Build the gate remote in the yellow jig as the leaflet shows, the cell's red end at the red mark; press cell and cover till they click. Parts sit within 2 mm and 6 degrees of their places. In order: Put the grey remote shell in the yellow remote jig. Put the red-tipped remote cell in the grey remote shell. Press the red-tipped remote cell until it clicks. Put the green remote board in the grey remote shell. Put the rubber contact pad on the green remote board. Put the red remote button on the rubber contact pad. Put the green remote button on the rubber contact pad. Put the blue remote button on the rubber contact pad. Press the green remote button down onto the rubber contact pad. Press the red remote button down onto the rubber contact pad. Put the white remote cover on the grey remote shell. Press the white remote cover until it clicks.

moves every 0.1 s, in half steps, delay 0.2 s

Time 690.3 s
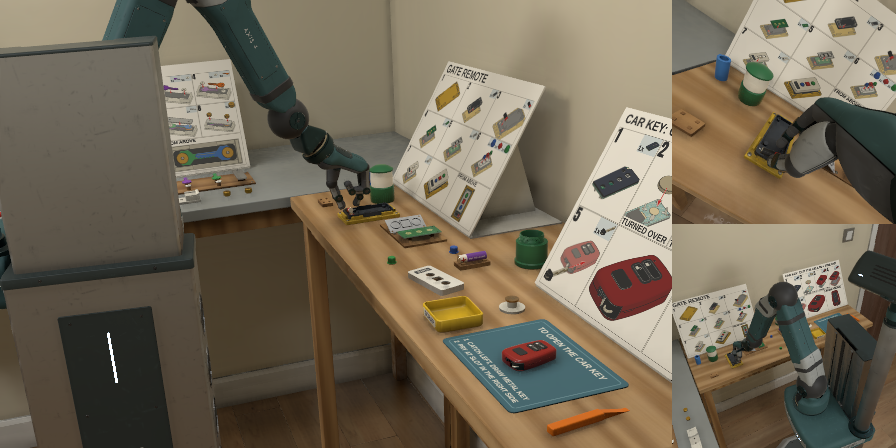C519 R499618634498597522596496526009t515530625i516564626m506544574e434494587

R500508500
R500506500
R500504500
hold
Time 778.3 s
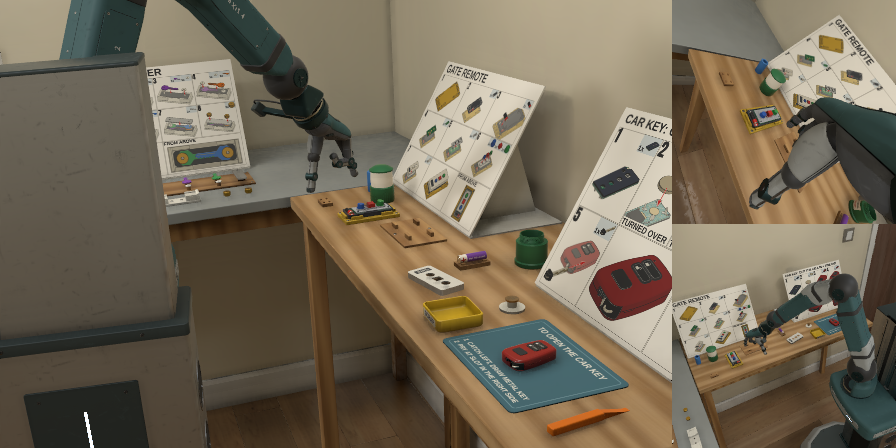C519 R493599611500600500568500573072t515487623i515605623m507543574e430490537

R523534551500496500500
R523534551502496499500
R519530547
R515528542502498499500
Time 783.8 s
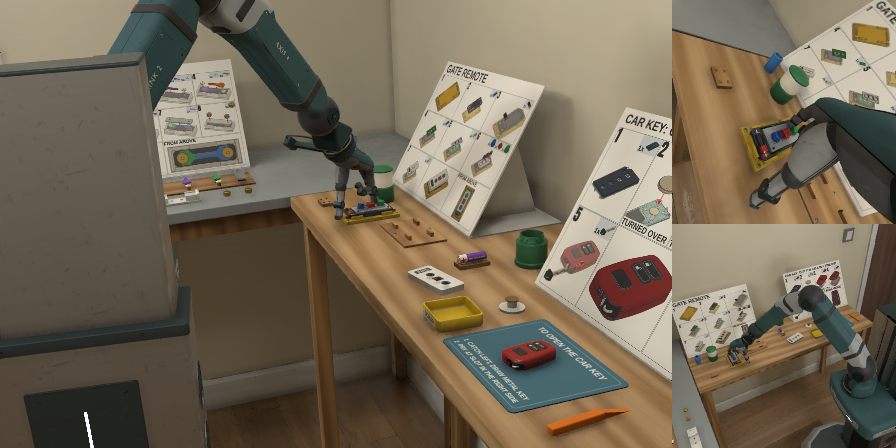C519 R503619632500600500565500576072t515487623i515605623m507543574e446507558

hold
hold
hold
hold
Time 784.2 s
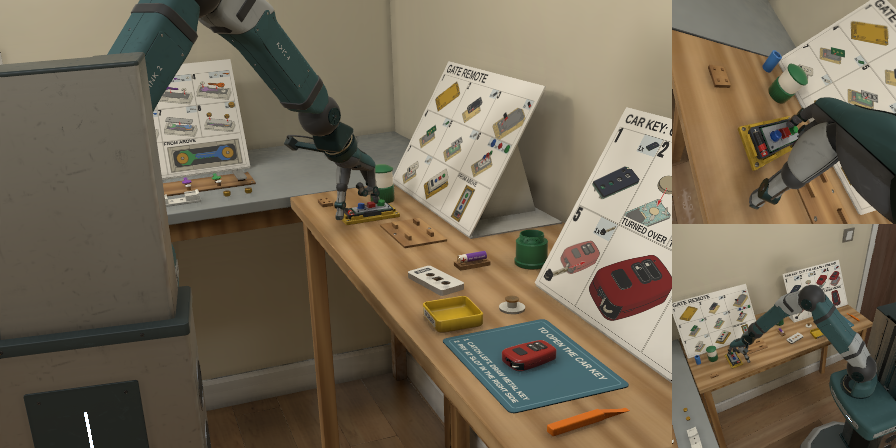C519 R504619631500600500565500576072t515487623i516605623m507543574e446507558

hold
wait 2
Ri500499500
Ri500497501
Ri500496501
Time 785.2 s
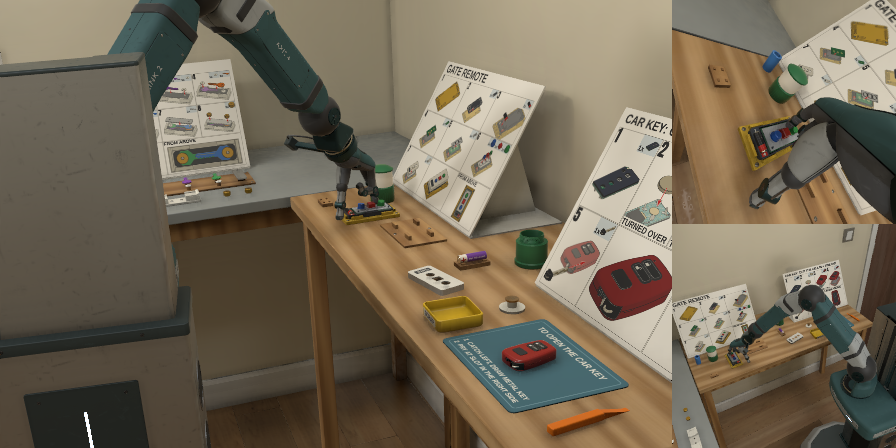C519 R504619631500600500565500576070t515488623i516601624m507543574e446507558

hold
R500502497i500493501
hold
hold
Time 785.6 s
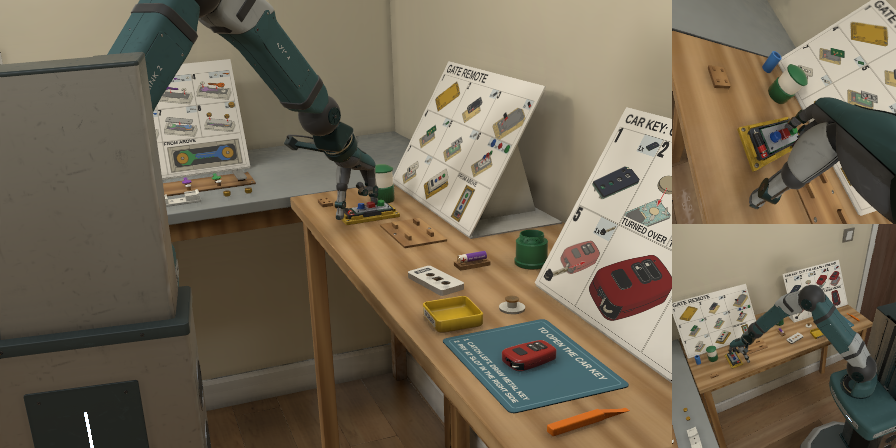C519 R504619632500600500565500576069t515488623i516599625m507543574e446507558

Ri500493501
hold
Ri500492502
Ri499492502
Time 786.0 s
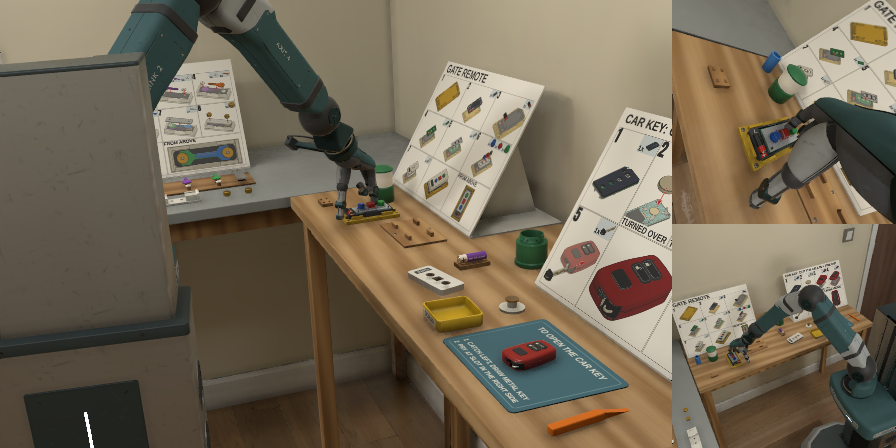C519 R504619631500600500565500576068t515488623i516598625m507543574e446507558

hold
hold
R497502500
R494500502
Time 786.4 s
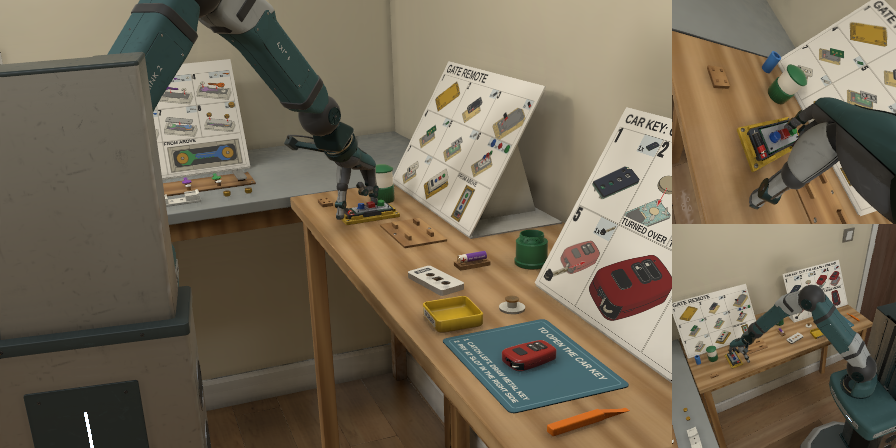C519 R504619632500600500565500576068t515488623i515598626m507543574e446507558

R494488502
R496470498
R495452494i501495501
R492440488i501509498
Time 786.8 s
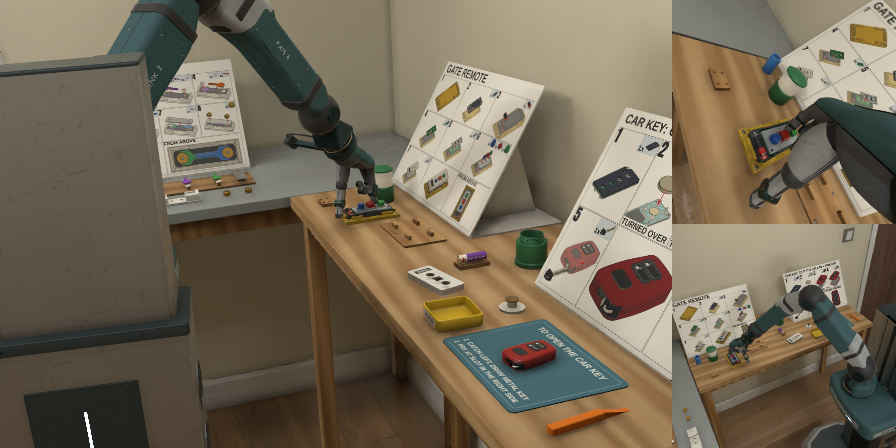C519 R503618632500600500565500576067t515487623i514596626m507543574e445506558

R476454463i501514497
R459478437500502500500i500513497
R458490433i500507498
R463496442498502501500
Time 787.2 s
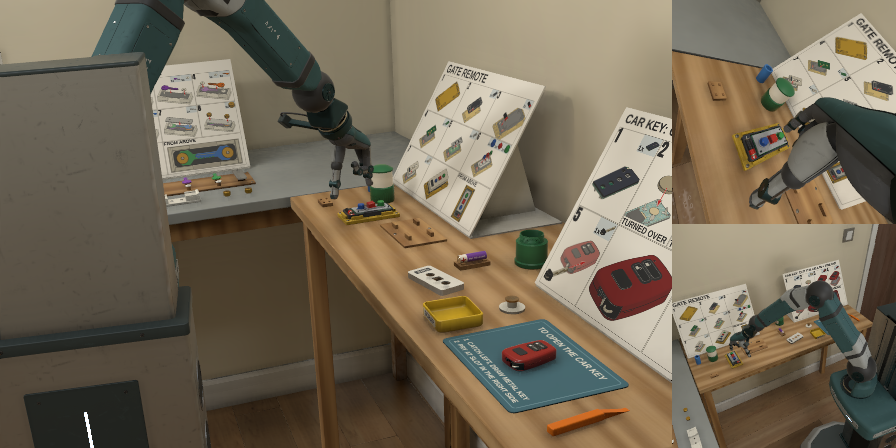C519 R501607628500600500565500576069t515487623i515598626m507543574e440499551

R471498454498502501500
R479498466
R489500481
hold
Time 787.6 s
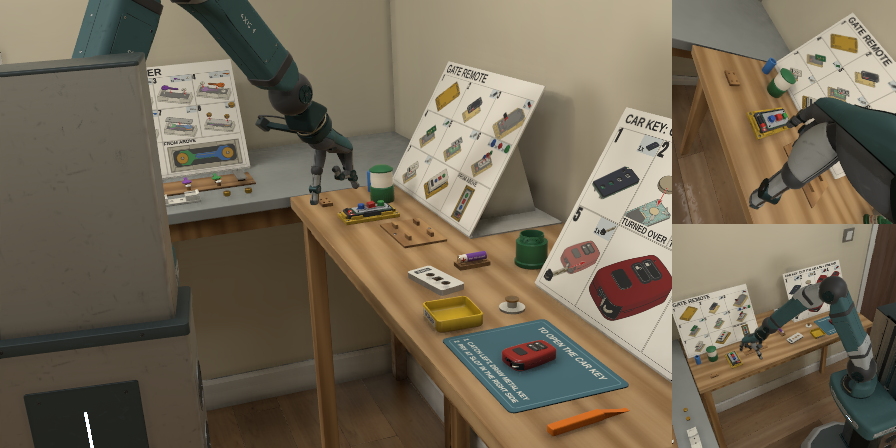C519 R492606615500600500566500575072t515488623i515605624m507543574e434493542

hold
hold
hold
hold
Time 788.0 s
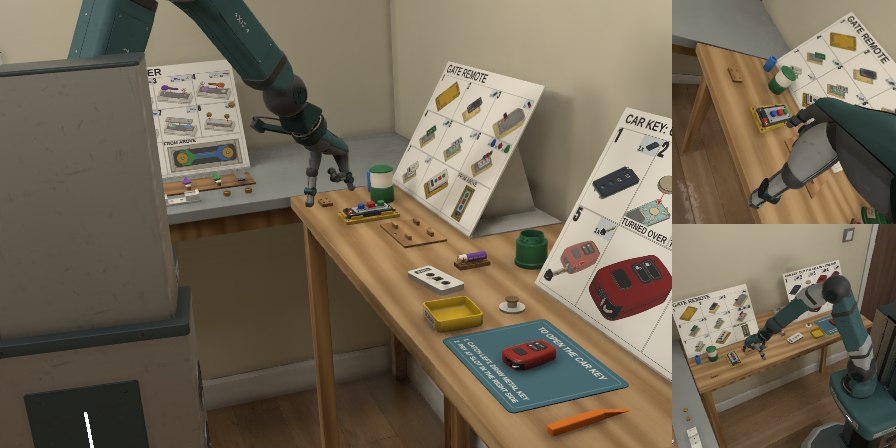C519 R491606613500600500566500575072t515488623i515605624m507543574e432492541

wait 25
B503500500
B511500500
B521500500
B531500500
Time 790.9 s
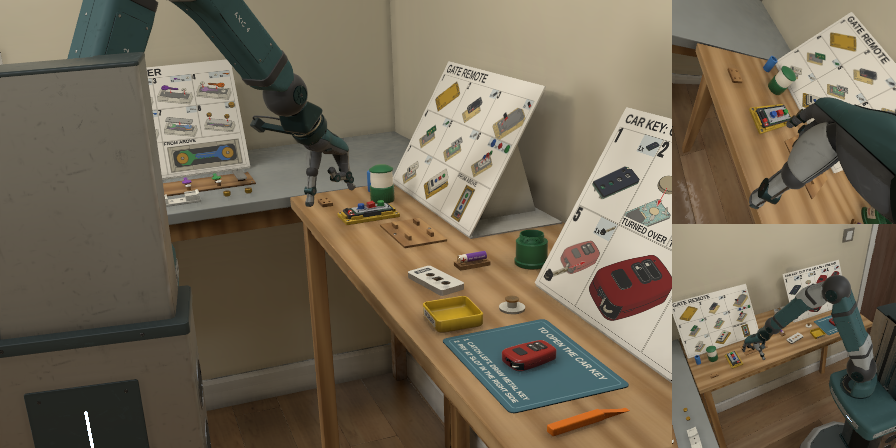C519 R491606614500600500566500575072t515488623i515605624m507543574e432492543

B539500500
B546500501
B553500501
B559500501
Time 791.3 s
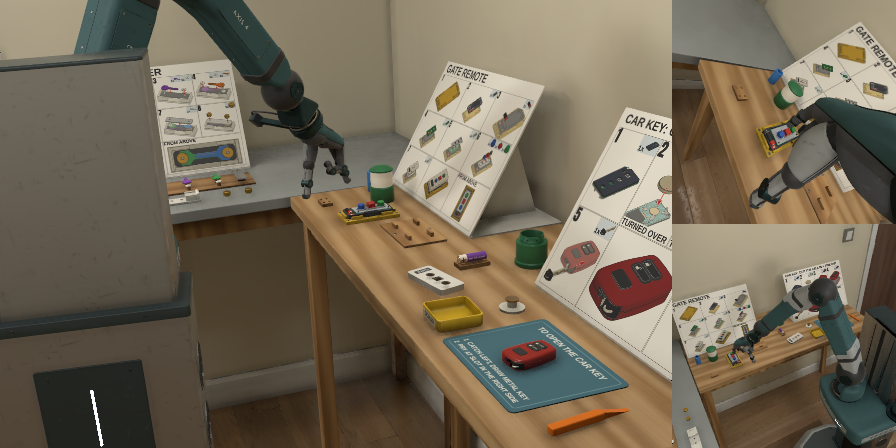C519 R488606631500600500566500575072t515488623i515605624m507543574e430492559

B563500500
B566500501
B567500501
B568500501
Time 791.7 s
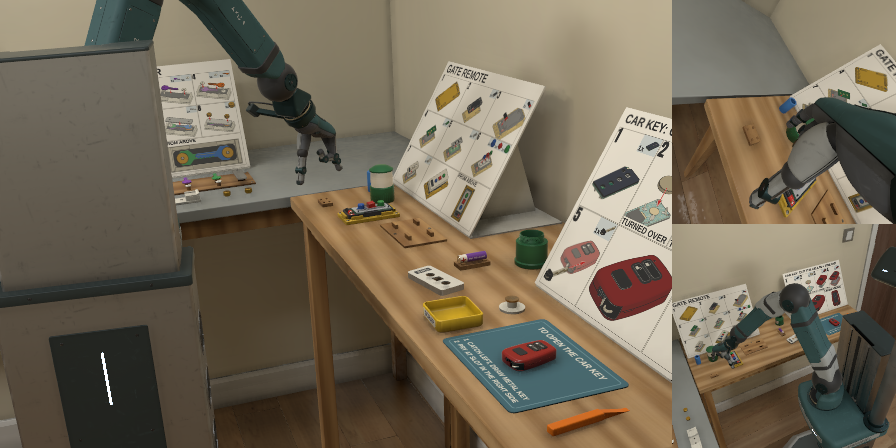C519 R484606658500600500566500575072t515488623i515605624m507543574e425492586

B567500500
B564500500
B560500501
B555500501
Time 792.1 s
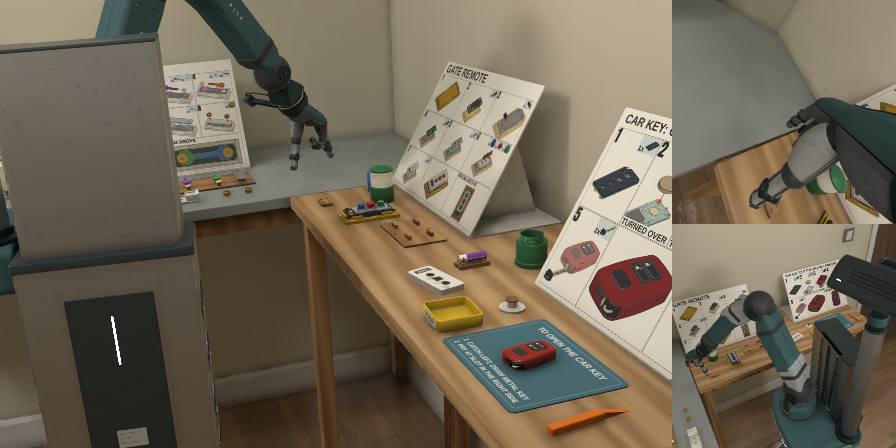C519 R480606684500600500566500575072t515488623i515605624m507543574e422492608

B549500501
B542500500
B534500500
B525500500
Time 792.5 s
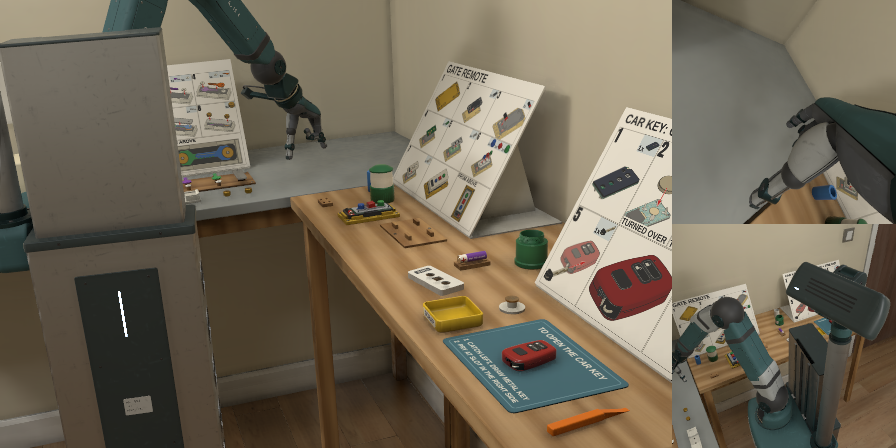C519 R476606707500600500566500575072t515488623i515605624m507543574e418492633

B515500500
hold
B501500492
B500500477
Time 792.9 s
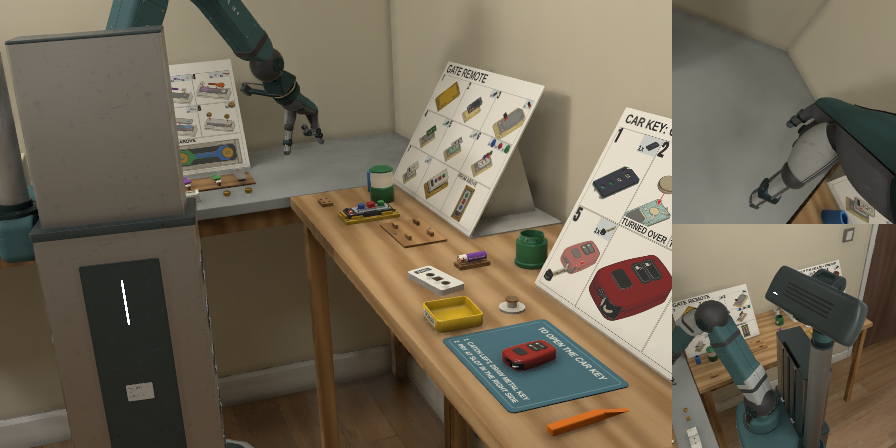C519 R474606717500600500566500575072t515488623i515605624m507543574e416492644

B500500460
R500500500 B500500447
R502498499 B500500438
R502500499 B499500433
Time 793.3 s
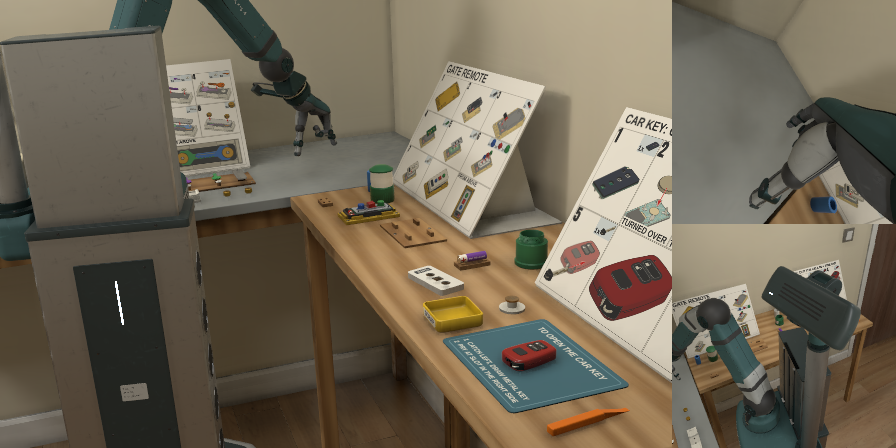C519 R486606707500600500574500568072t515488623i515605624m507543574e421492642

B499500431
B500500434
B501500441
B500500452
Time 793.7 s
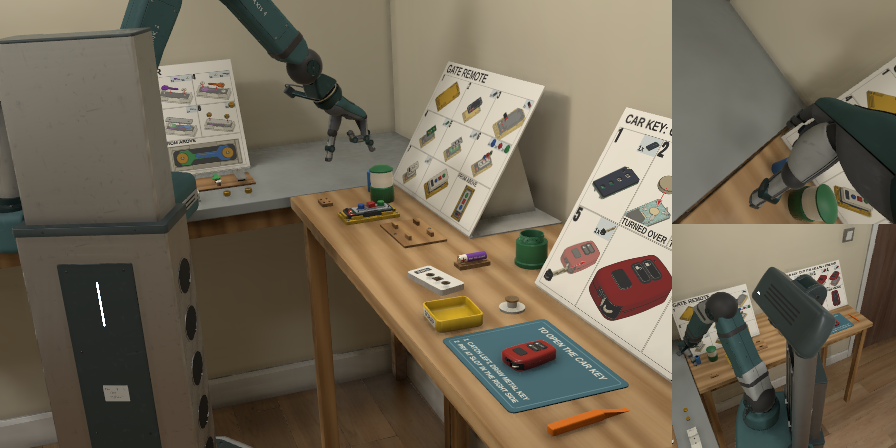C519 R506606686500600500586500551072t515488623i515605624m507543574e428492636

B500500465
R500498500 B500500482
R500500503
R498500501
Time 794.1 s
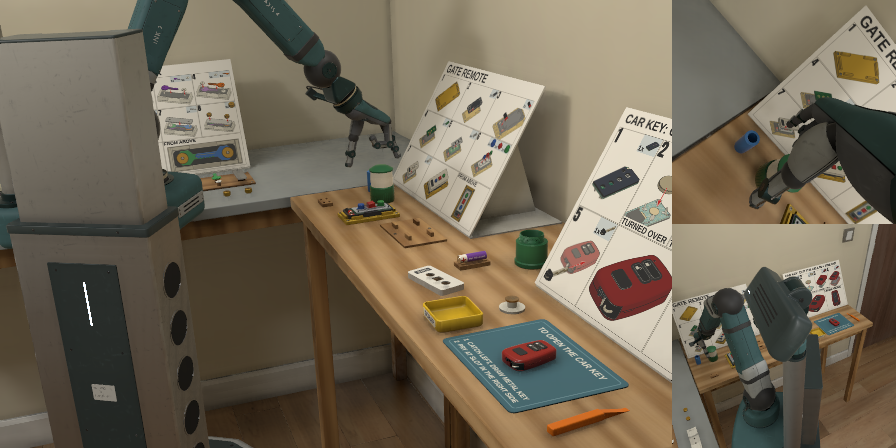C519 R514606674500600500591500541072t515488623i515605624m507543574e432492632

hold
hold
hold
hold
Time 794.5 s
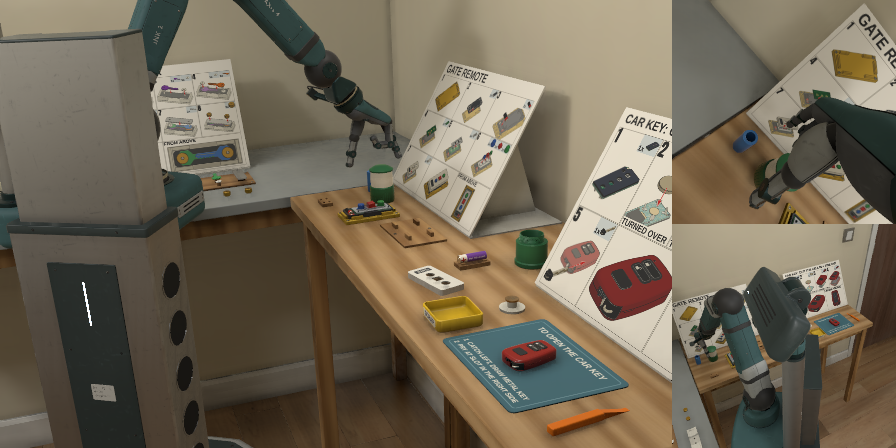C519 R514606674500600500591500542072t515488623i515605624m507543574e431492632

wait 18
R500482500
R502466496500502500500
R516464476503510500500
R531474453504518502500
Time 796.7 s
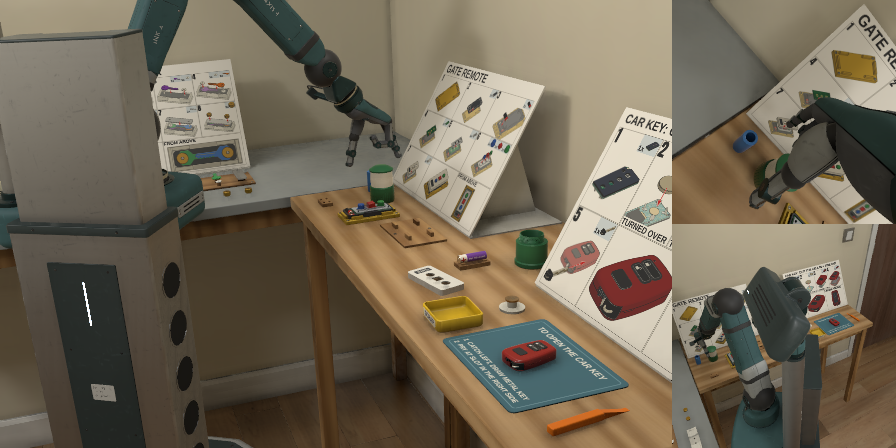C519 R514604674500600500591500542072t515488623i515605624m507543574e431492632

R544486431504524502500
R551494412506530500500
R553498396507534499500
R551500385507536499500
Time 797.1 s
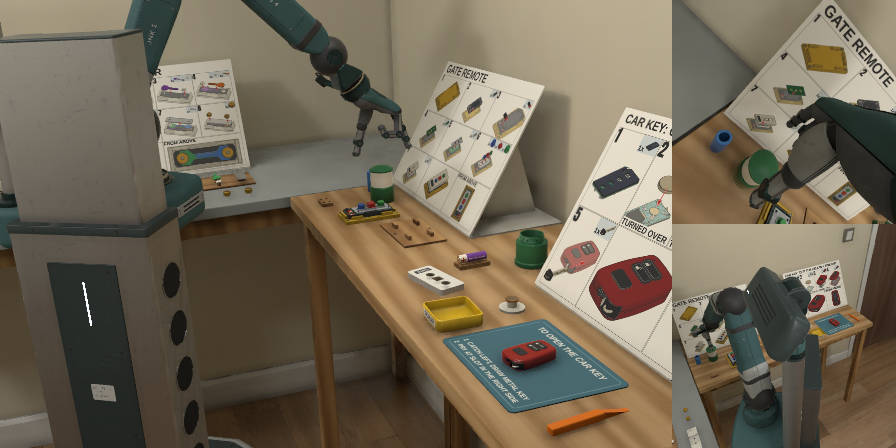C519 R520599665499600503595500530072t515488623i515605624m507543574e429491628

R548500377507536499500
R542502374507536499500
R534502371507536499500
R528500370506536498500
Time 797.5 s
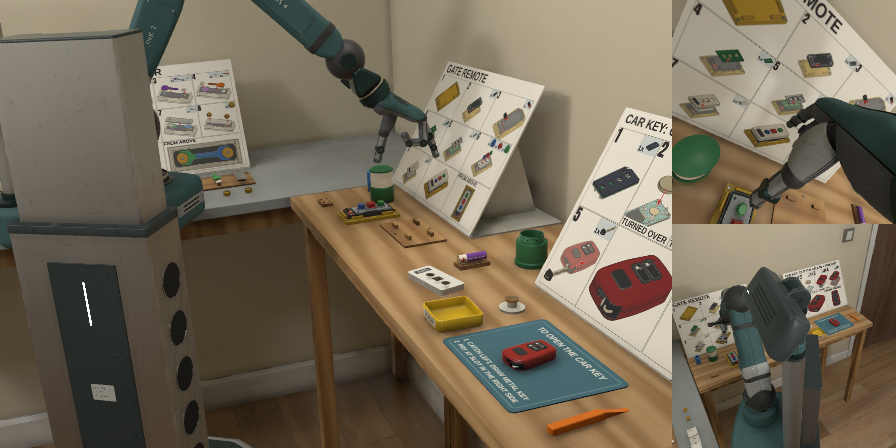C519 R531598642501600509600499504072t515488623i515605624m507543574e433492622

R521500368506536498500
R516500368506536498500
R507500367507536496500
R502502367507536496500
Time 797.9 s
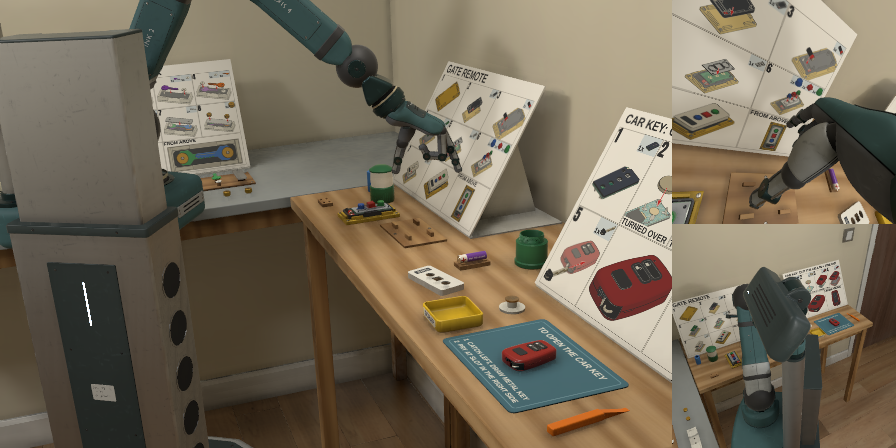C519 R537598616504599514597499476072t515488623i515605624m507543574e437493615

R495502368505534496500
R489500367505534496500
R482500368505534496500
R476502370505534496500
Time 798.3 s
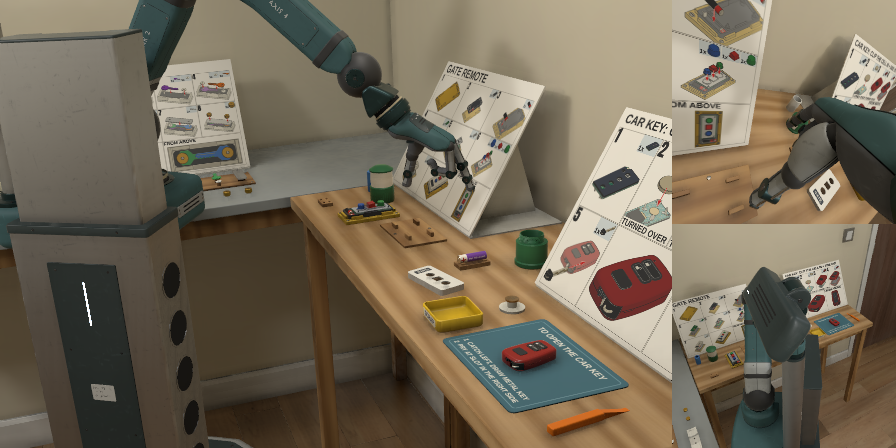C519 R538598585512598518586499449072t515488623i515605624m507543574e438495605

R473504376505532496500
R468510385505530496500
R472530408503524497500
R477552436502516496500
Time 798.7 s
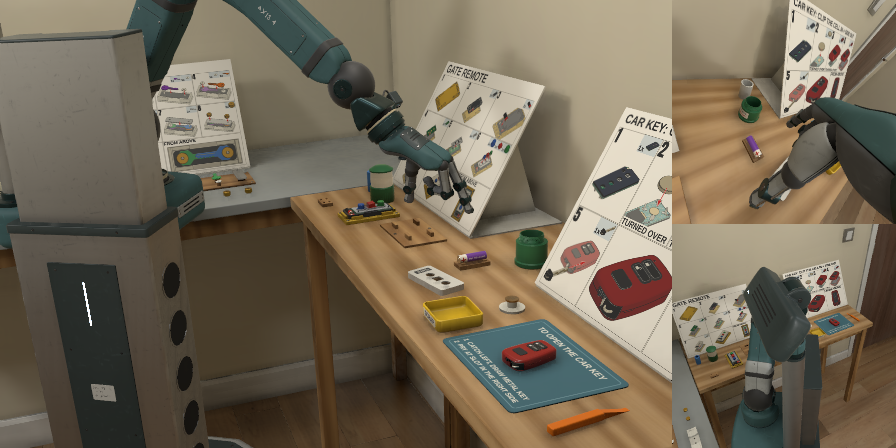C519 R535599562518597518573499431072t515488623i515605624m507543574e438496599

R487562464500508497500
R493560485
R496548495
R497536497500500500500
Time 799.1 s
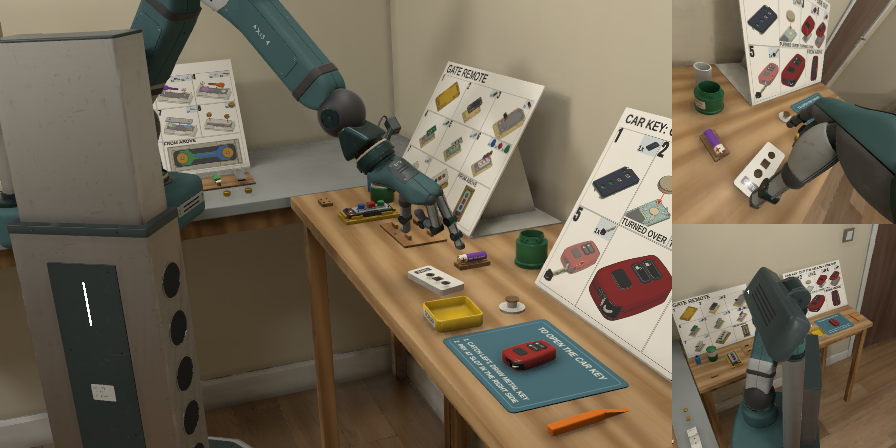C519 R531610548523596518563500422072t515488623i515605624m507543574e443501591

R499520498
R499506498
hold
hold
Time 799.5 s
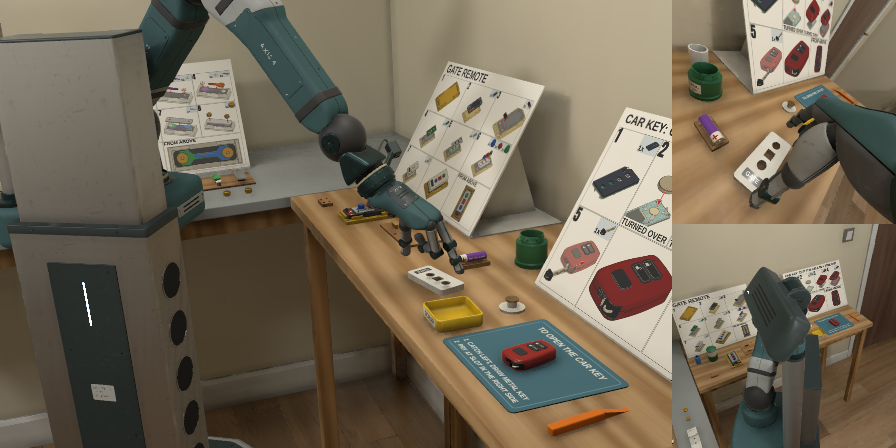C519 R530616547522596518563500422072t515488623i515605624m507543574e445504590

hold
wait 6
R505514503
R509526508500498500500
R508530506
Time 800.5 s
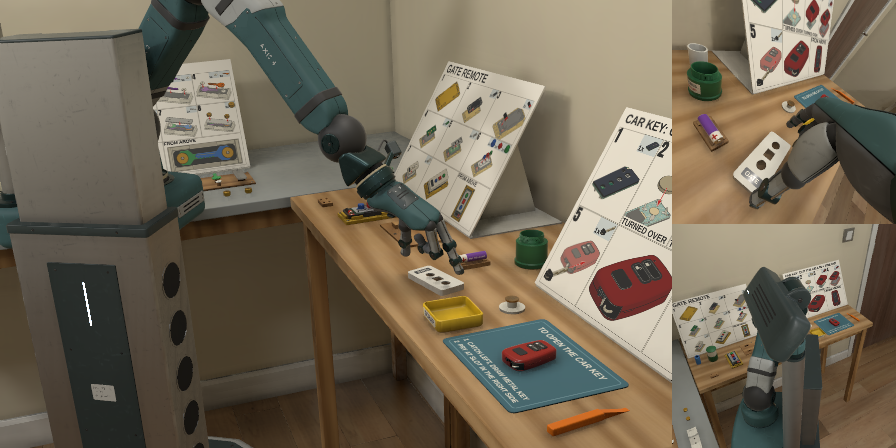C519 R530617547523596517563499422072t515488623i515605624m507543574e445503590

R504526505
R501522502
R500516500
R500508500
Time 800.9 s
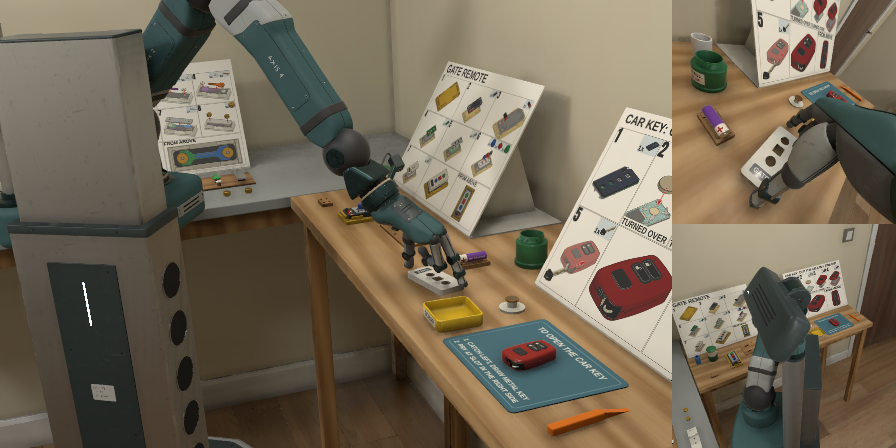C519 R532623549522596518563500423072t515488623i515605624m507543574e449507588

hold
hold
Rt500507502i500493502
Rt500510503i500490503m500500499
Rt500505502i500495502m499500500
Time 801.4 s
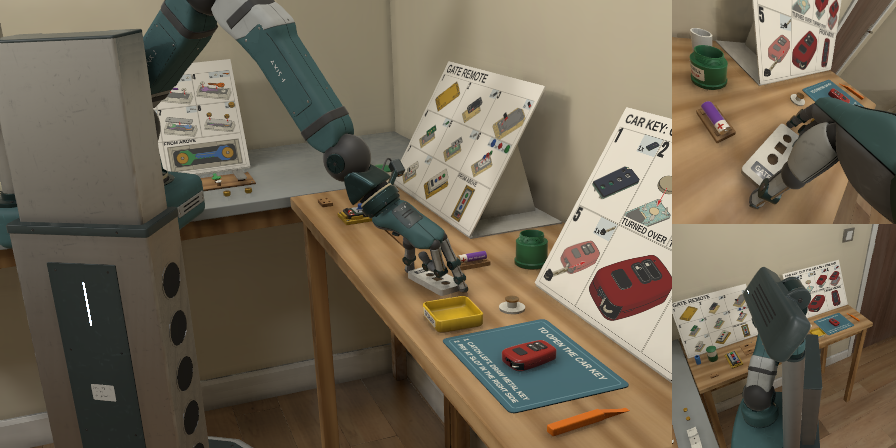C519 R532624548522596518563500423071t515488623i515604624m507543574e450508588

Rt500507502i500493502m500500499
Rm500500497
hold
Rm500500497
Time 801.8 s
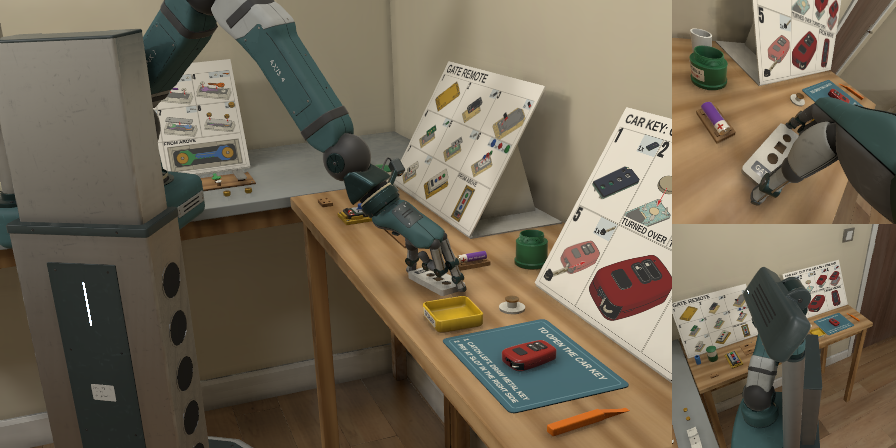C519 R532624548522596518563499423066t516491624i515601625m506543574e450508588

R498500501m500500497
R498484501
R501466502
R501444502t499506501m500501498
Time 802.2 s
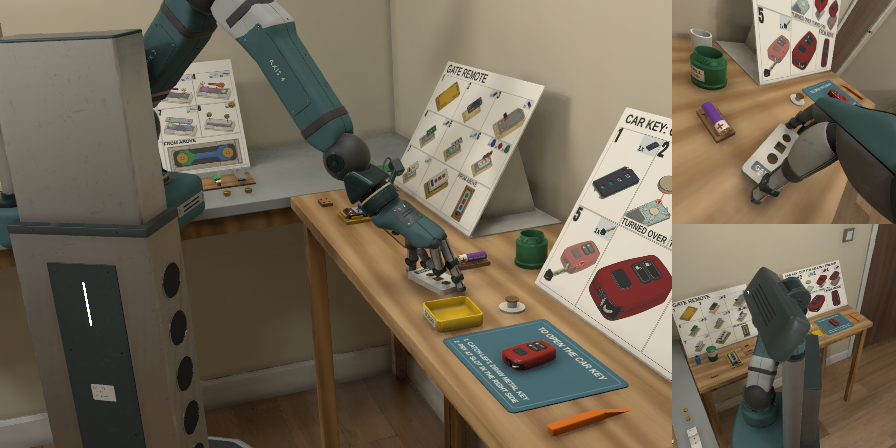C519 R532623549522596518563500423065t516492624i515600625m506543569e449507588

R501430507500498500500
R501428528500494500500t500501500
R503436556500490500500
R502458580500486500500
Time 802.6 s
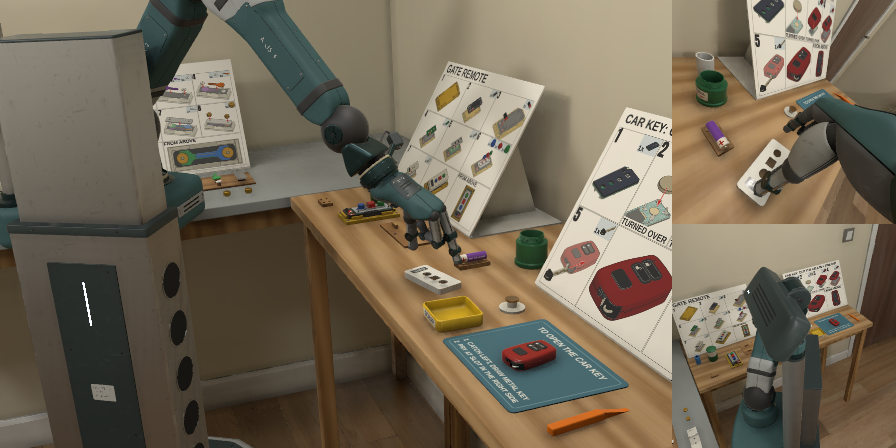C519 R532611550522596518564499423056t515498626i515595627m506544567e444502591

R500480595500484500500
R498492602500482500500
R496494603501480502500
R498494605501480502500
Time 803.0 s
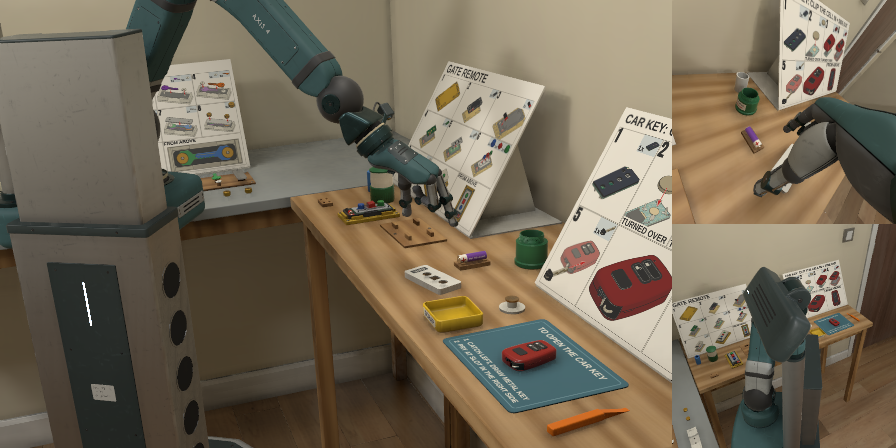C519 R531603570520596520573499432056t515498626i515595627m506544567e437495602

R500494605500480500500
R500494605500480500500
R500492605500480500500
R497492608500478500500
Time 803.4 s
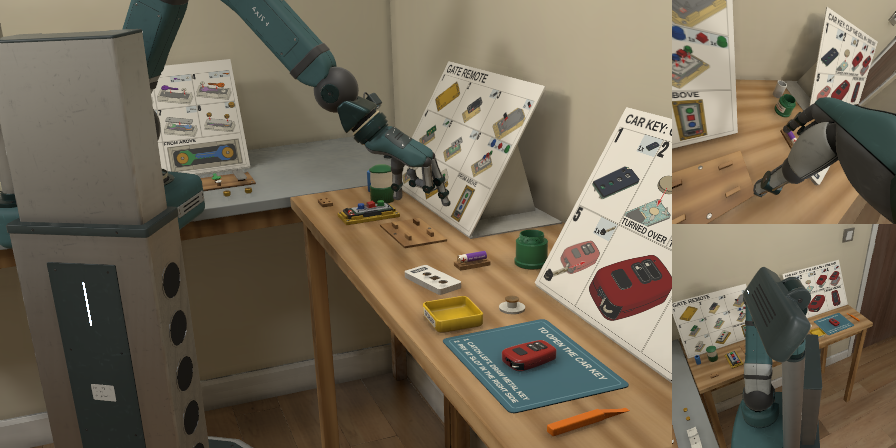C519 R531602592517596523583499444056t515498626i515595627m506544567e433492609

R497492608500478500500
R497494608501478502500
R499494606501478502500
R499492606502478499500
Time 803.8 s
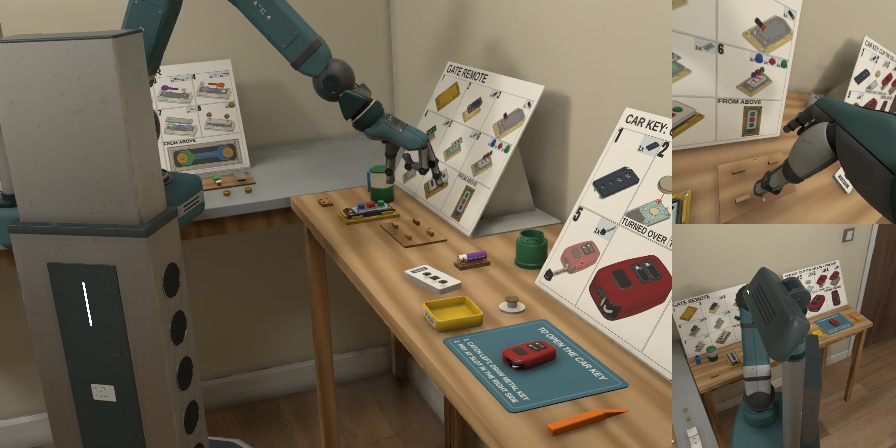C519 R530600614512596525591499459056t515498626i515595627m506544567e431491615

R497492608502478499500
R497494608500478500500
R497494608500478500500
R496494606503478500500
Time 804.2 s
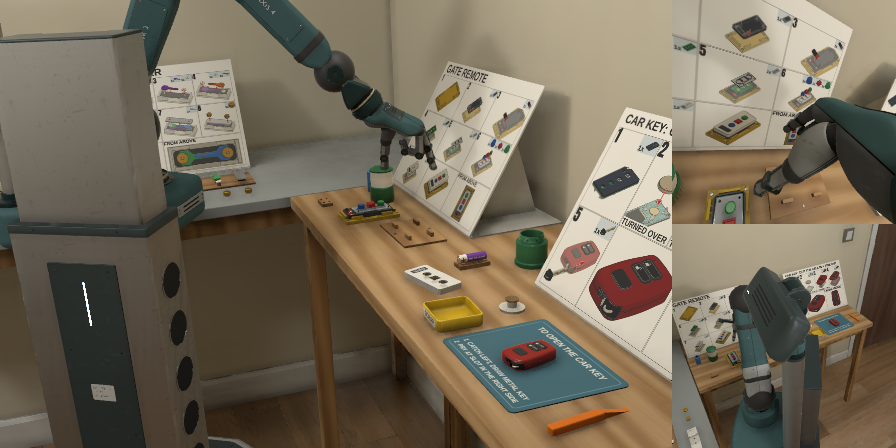C519 R529599636508596527597499475056t515498626i515595627m506544567e430491620

R496492606503480500500
R498492602500480500500
R497494595500480500500
R495494583500484500500
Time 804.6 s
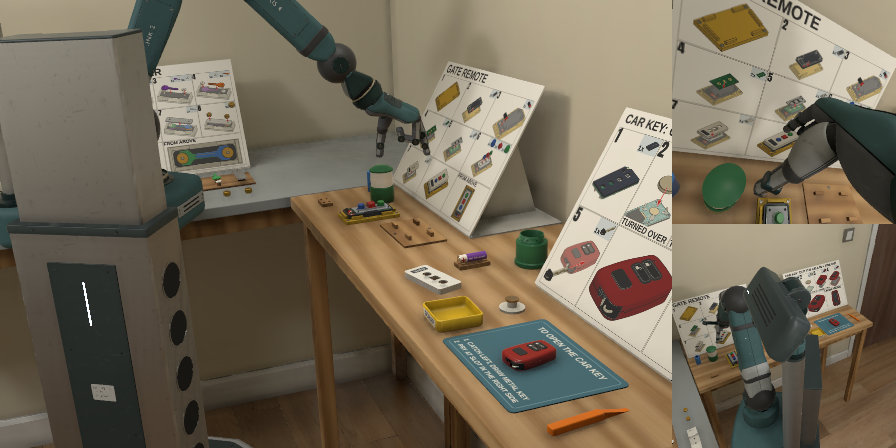C519 R528597658504596528600499490056t515498626i515595627m506544567e432491626

R495494571502488499500
R493496553502490499500
R493498541500492500500
R495500525
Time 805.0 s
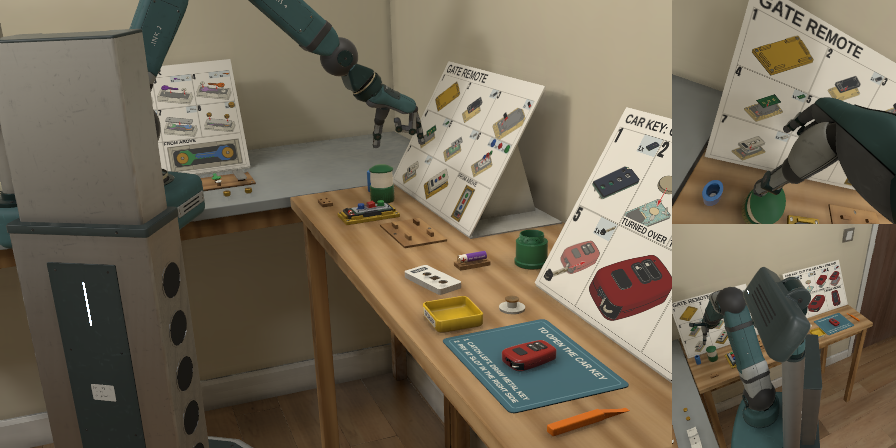C519 R527596673501596528600498501056t515498626i515595627m506544567e433492630

R498500510
hold
hold
R494502487500502500500t500499500i500501500m500500501
R488502468500506500500t500495499i500505499m500499503
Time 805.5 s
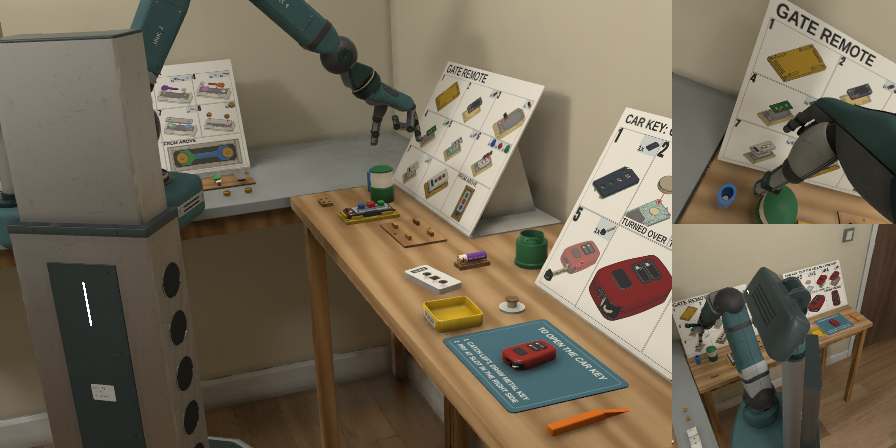C519 R527596676500596528600499503056t515498626i515595627m506544567e433493631

R493504448500510500500t500491498i500509498m500500505
R501508431500514500500t500491497i500509497m500500506
R505512414500518500500t500493498
R505512404500520500500
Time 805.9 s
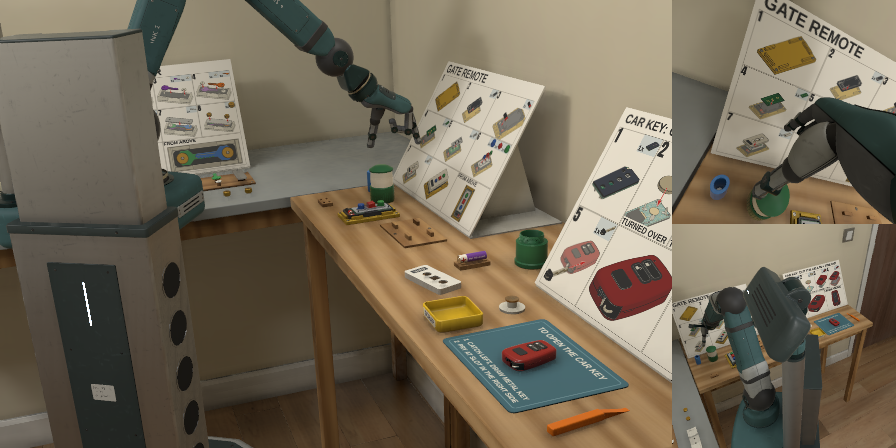C519 R525597668502596528600499497065t515493624i515600626m506544571e431491627

R503510400500520500500
R502512395498522501500
R504512394498522501500
R505512395500522500500
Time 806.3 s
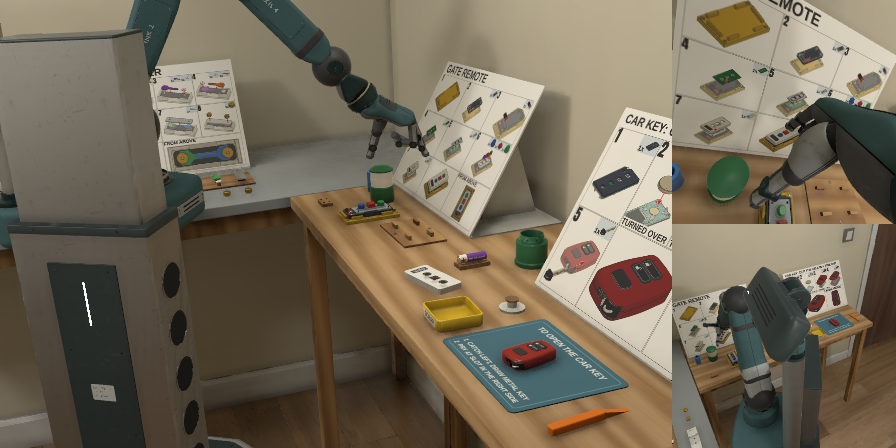C519 R526599647506596528598499482070t515488623i515601625m506544574e430490622

R504512394500522500500
R503512392498522501500
R503512392498522501500
R503514392499522498500
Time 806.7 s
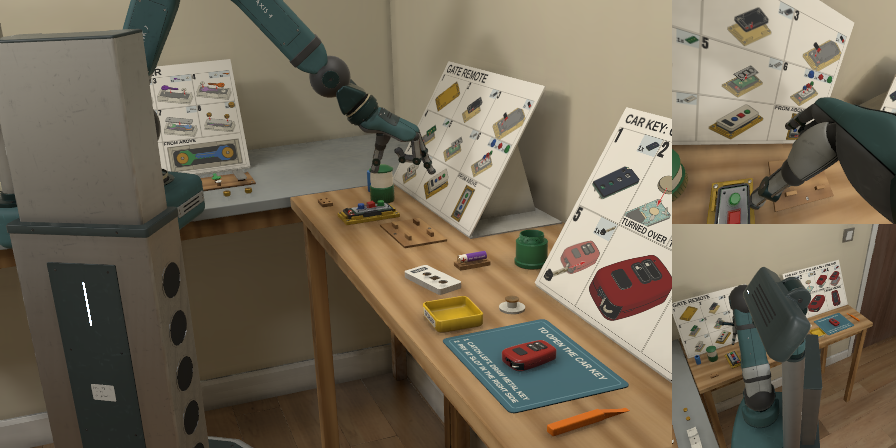C519 R527602625510596527594499466070t515487623i515601625m506544574e431491617

R504512394499522498500
R505512393498522501500
R505512393498522501500
R501512394500522500500
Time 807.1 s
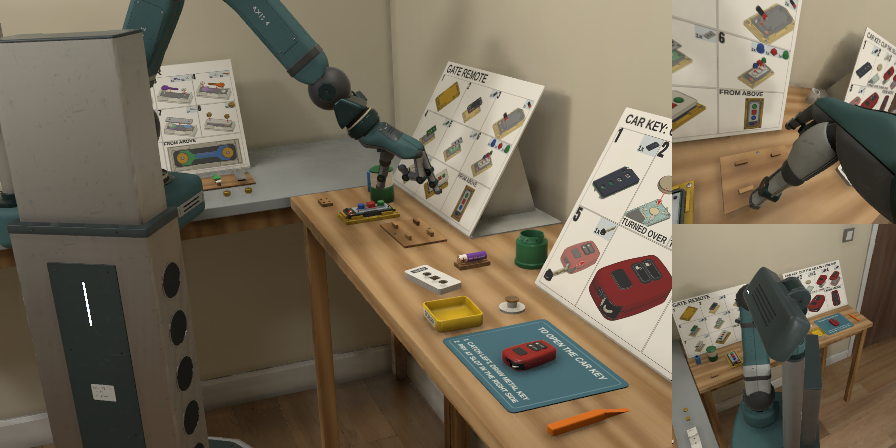C519 R528604606514596525588499452070t515487623i515601625m506544574e433492612

R500512392499520498500
R500512392497520500500
R504512394498520501500
R504512397500518500500
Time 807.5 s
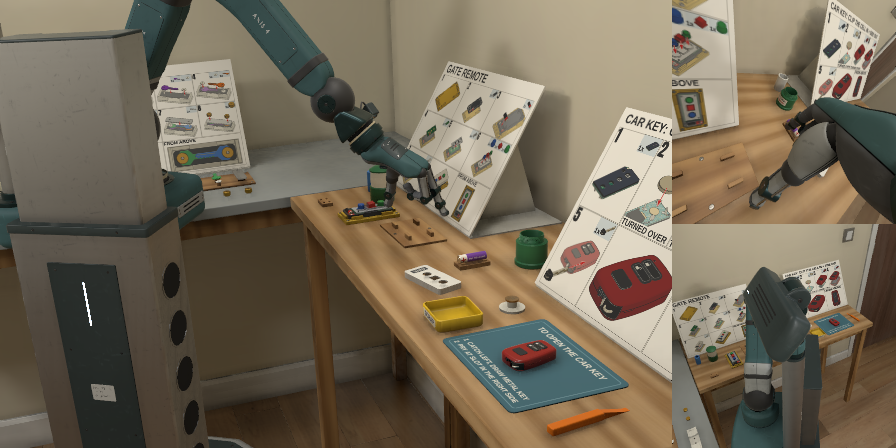C519 R529607584518596522579500439070t515487623i515601625m506544574e436494605

R501512399499518498500
R499512406499516498500
R496516422498512501500
R495520436498510501500
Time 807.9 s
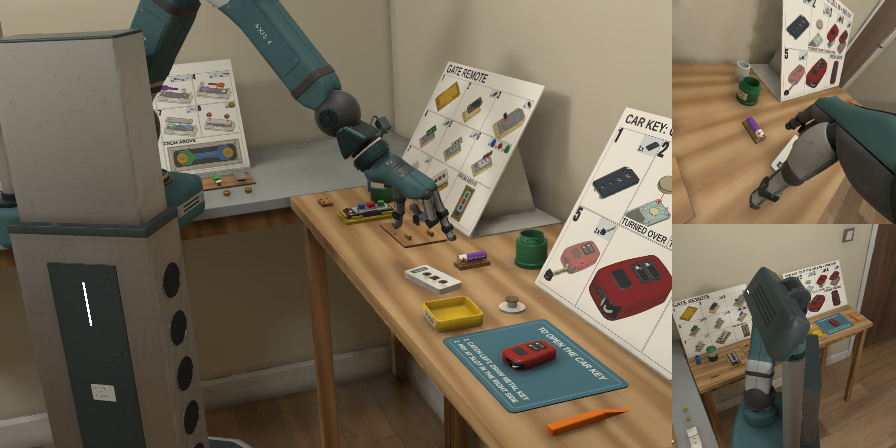C519 R530610560521596519568500427070t515487623i515601625m506544574e441499595

R496526461
R497528484499504498500
R498518494
R497506497500500500500
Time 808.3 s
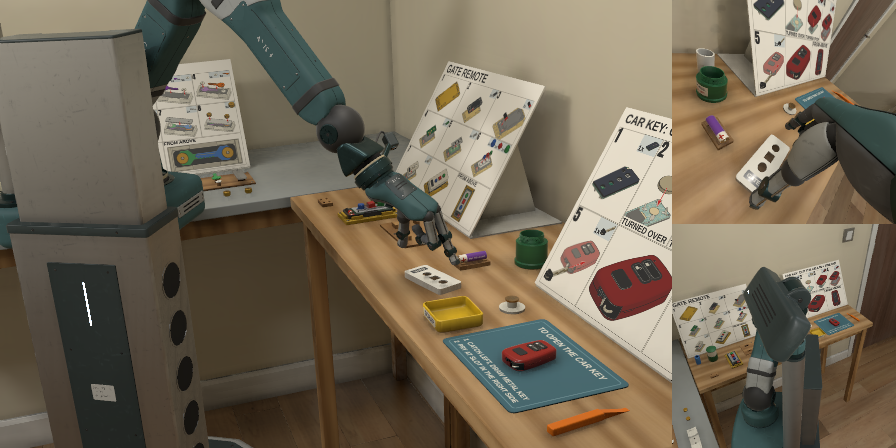C519 R529615549521596517564500423070t515487623i515601625m506544574e444503591

hold
hold
R500500500
hold
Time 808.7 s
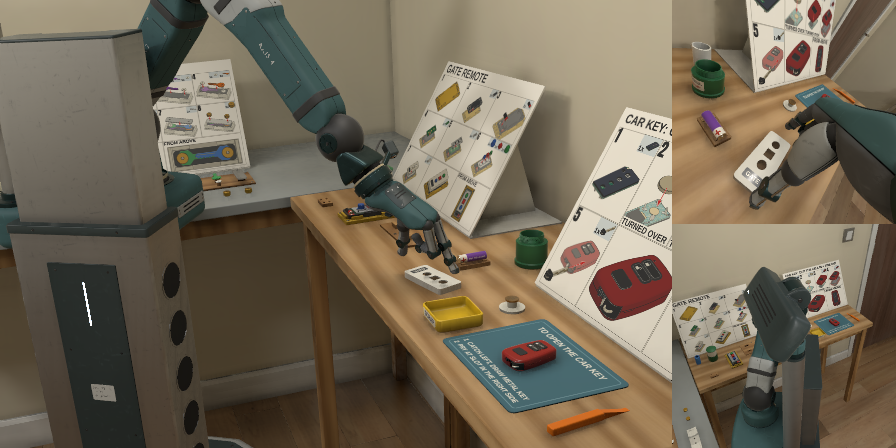C519 R529616548522596517563500423070t515487623i515601625m506544574e445503590

R503508503
R507520505500498500500
R508528506
R505530506
R503526503
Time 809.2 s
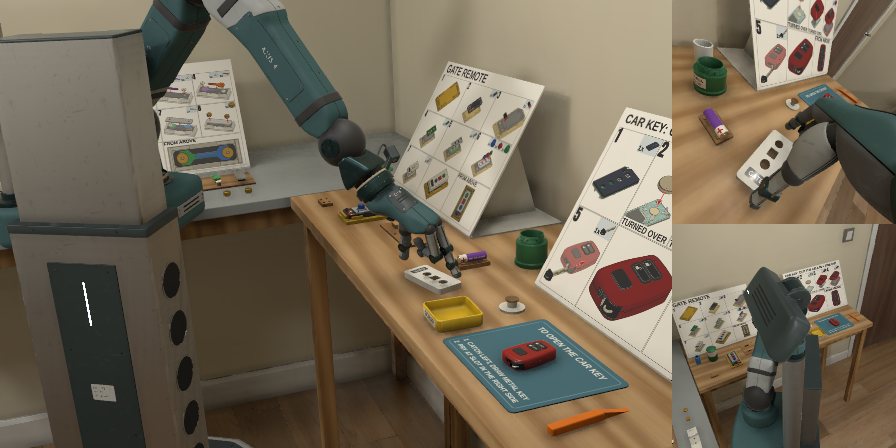C519 R530620549521596518564500423070t515487623i515601625m506544574e447505589

R501520502
R500512500
hold
R498502501i500505498
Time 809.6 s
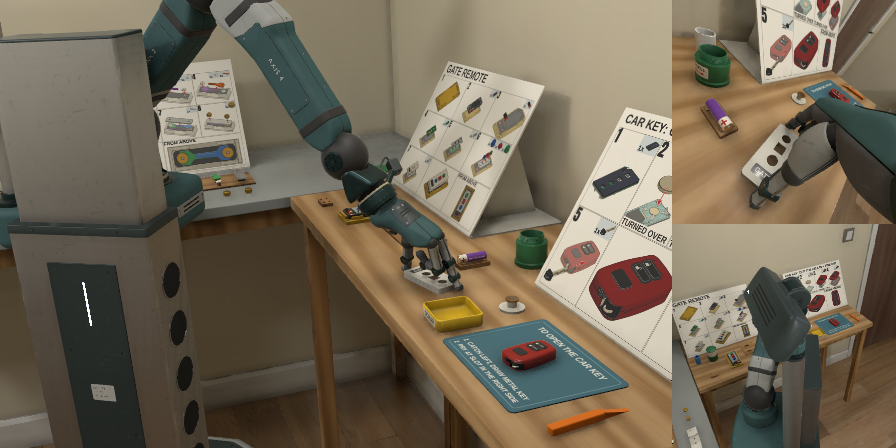C519 R531624550522596518564500423071t515487623i515601625m506544574e449507588

Rt500505501i500498500
Ri499500500
Rt500502501i500499501
Rt500506502i500495501m500499499
Rt499508502i500490502m500500497
